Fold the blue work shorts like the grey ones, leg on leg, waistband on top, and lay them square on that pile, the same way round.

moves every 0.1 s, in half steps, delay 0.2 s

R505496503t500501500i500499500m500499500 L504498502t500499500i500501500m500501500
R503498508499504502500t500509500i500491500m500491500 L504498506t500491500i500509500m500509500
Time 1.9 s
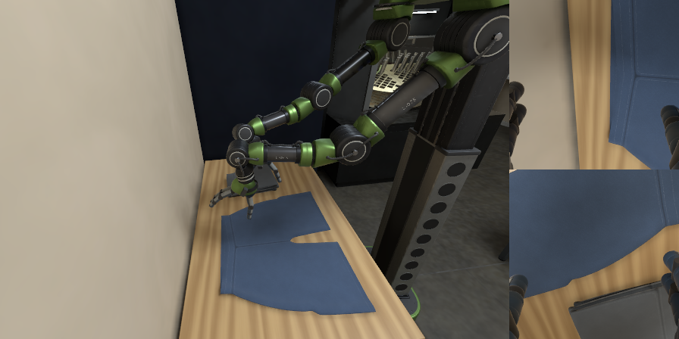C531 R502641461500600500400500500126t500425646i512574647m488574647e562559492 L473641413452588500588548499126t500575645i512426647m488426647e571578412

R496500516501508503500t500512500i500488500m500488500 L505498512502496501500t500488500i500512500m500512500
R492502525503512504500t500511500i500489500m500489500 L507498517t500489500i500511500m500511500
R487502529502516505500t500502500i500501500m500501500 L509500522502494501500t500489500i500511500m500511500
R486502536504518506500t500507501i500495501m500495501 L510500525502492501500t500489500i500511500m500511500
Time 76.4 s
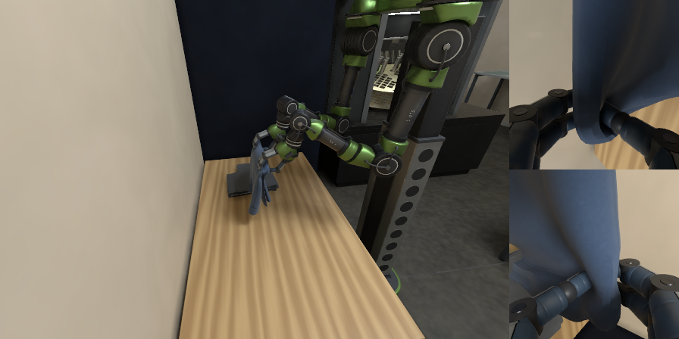C531 R497619500420559490441419493006t500491642i512513646m488513646e601607541 L503618451420559491559581507005t500509641i512486646m488487645e615607441

R504496488 B500475500
B500489500
hold
hold
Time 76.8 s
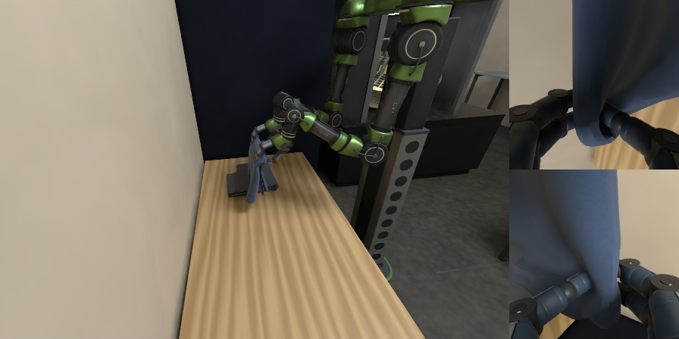C531 R495619516420559490442419493006t500491642i512513646m488513646e599607558 L501618467420559490559581506005t500509641i512486646m488487645e613608458

hold
hold
hold
hold
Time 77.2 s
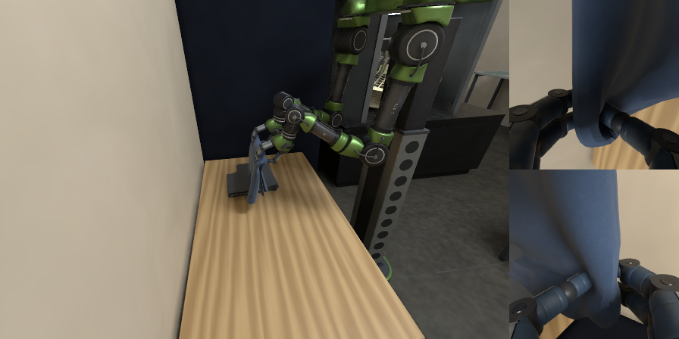C531 R495618515420559490442419492006t500491642i512513646m488513646e599607558 L501619466420559491559581507005t500509641i512486646m488487645e613608459

hold
hold
hold
hold
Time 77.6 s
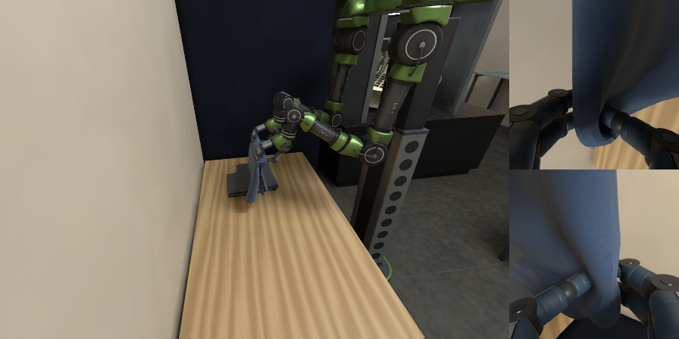C531 R495618517420559490442419493006t500491642i512513646m488513646e599607559 L501619468420559491559581507005t500509641i512486646m488487645e613607459

hold
hold
hold
hold
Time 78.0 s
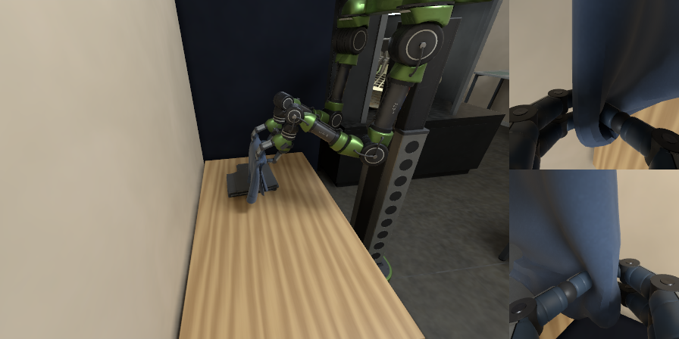C531 R495618516420559490442419493006t500491642i512513646m488513646e599607559 L501619467420559491559581507005t500509641i512486646m488487645e613607459

hold
R498498504 L498498504
R495496506 L495496506
R487496512 L490496511
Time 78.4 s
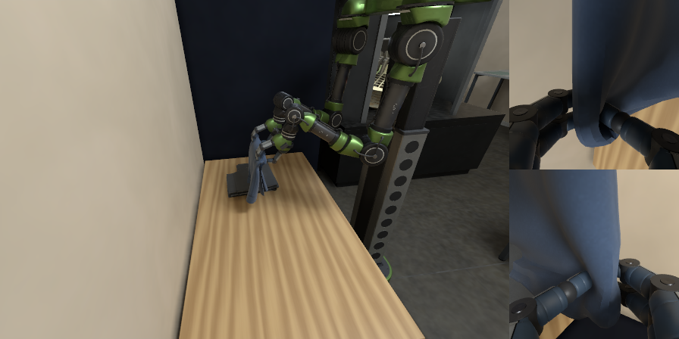C531 R495618516420559490442419493006t500491642i512513646m488513646e599607559 L501619467420559491559581507005t500509641i512486646m488487645e613608459

R484496514 L484494514
R478494518500498500500 L480494517500498500500
R472492520 L474492520
R468492524 L470492523
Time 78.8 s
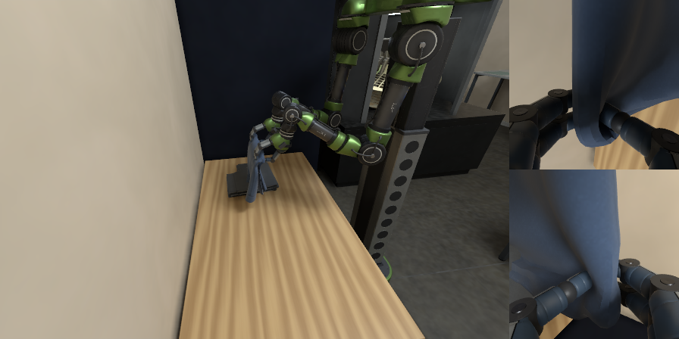C531 R493618518420559490442419493006t500491642i512513646m488513646e598607558 L499618469420559491559581507005t500509641i512486646m488487645e611607459

R464492527 L466492528
R460490531499498502500 L462490530500498500500
R454490533 L459490533
R451490535500498500500 L457490536
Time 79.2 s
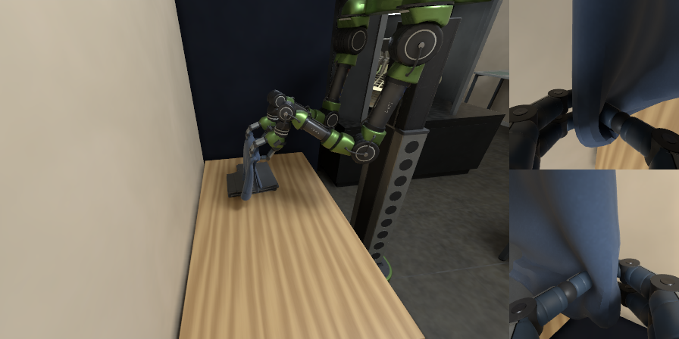C531 R487617522420559489441419492006t500491642i512513646m488513646e594606558 L493617473420559490559581507005t500509641i512486646m488487645e606606461

R447490538500498500500 L453490539499498502500
R446492540 L451490540
R445492542502498501500 L449492539502496501500
R443492541 L448492541
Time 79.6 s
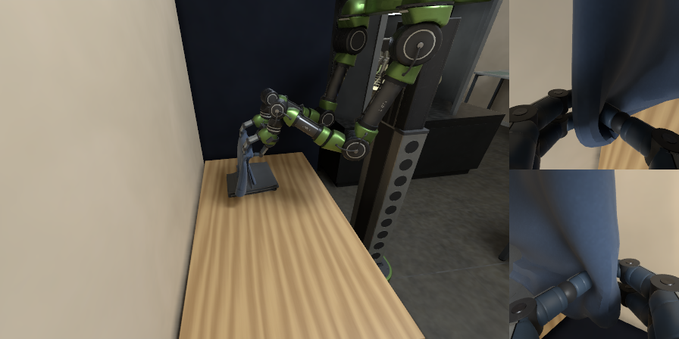C531 R479616527420559488441419492006t500491642i512513646m488513646e588605558 L486616479420559489559581508005t500509641i512486646m488487645e598604464

R442492543499496502500 L448492541500496500500
R441494542 L447494543
R442496543 L448494541499498502500
R443496541502498501500 L448496541
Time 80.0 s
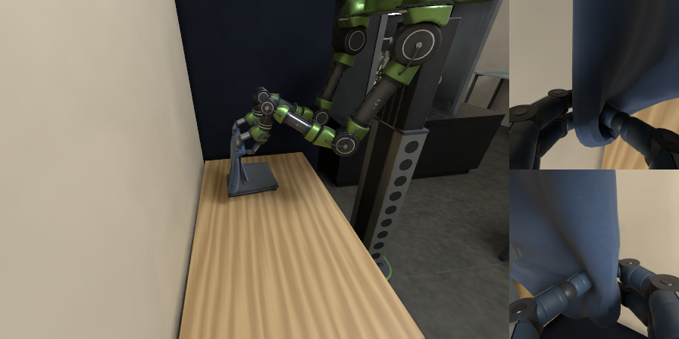C531 R469615534420559487442419491006t500491642i512513646m488513646e581603558 L477615486420559487558581509005t500509641i512486646m488487645e589600468

R446498540502498501500 L449496539502498501500
R447498538 L452498536502498501500
R451498535500498500500 L455500536
R454498533500498500500 L459500533500498500500
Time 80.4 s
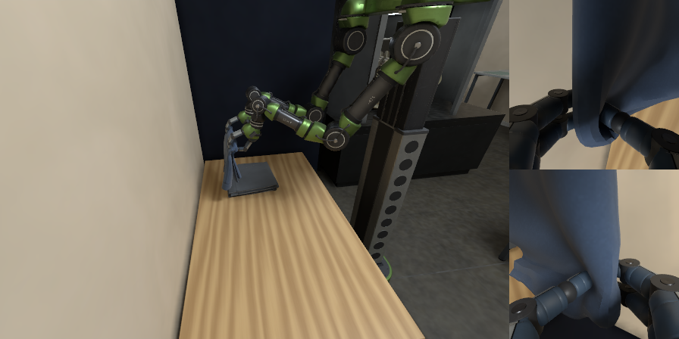C531 R459615541420559486442419490006t500491642i512513646m488513646e574600560 L467615492421559486558581510005t500509641i512486646m488487645e581596472

R458498530 L462498530500498500500
R463500528499498502500 L467498526
R468498524 L470500523500498500500
R472498520 L475500519
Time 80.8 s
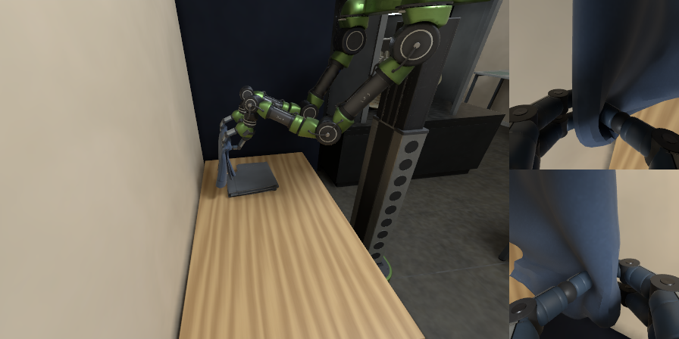C531 R451615546421559485442419489006t500491642i512513646m488513646e567596561 L460616498421559485558581511005t500509641i512486646m488487645e574591475

R477498515502498501500 L480498517501498503500
R483502512 L486502511
R487504509 L487504507
R491512504 L490512502500500500500
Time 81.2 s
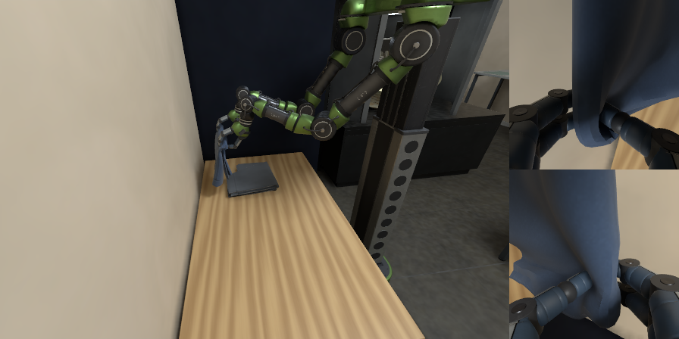C531 R446616549421559484442419489006t500491642i512513646m488513646e563594563 L455616501421559484558581511005t500509641i512486646m488487645e569587478

R492520503 L493520501
R494528499 L494528499
R494532499 L495532497
R496534498 L497532496
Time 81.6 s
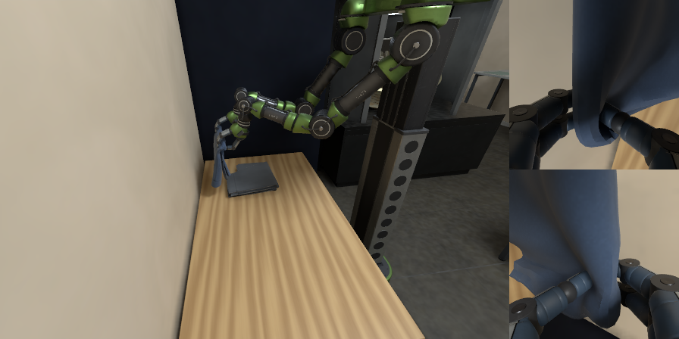C531 R444619550421559484442419488006t500491642i512513646m488513646e562593563 L453618502421559484558581511005t500509641i512486646m488487645e568585479

R499534497 L500534496
R501534498 L500534496
R501532498 L502534496
R503532499 L503532499
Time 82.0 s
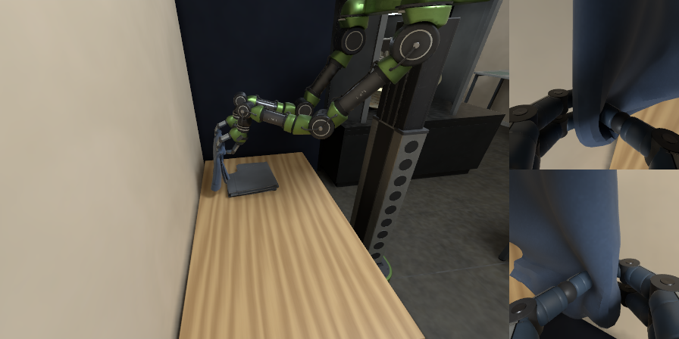C531 R443624550421559484442419488006t500491642i512513646m488513646e562593563 L452624502421559484558581511005t500509641i512486646m488487645e568585479

R504528500 L503528499
R504520500 L505520498
hold
hold
